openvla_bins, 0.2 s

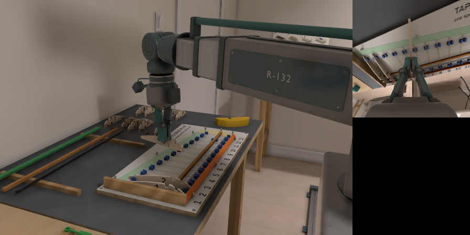R -31 47 918, 3 97 25, 65 -21 73, 3. Camera 397, 2 -96 -29

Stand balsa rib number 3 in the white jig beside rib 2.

133 136 104 128 102 121 0
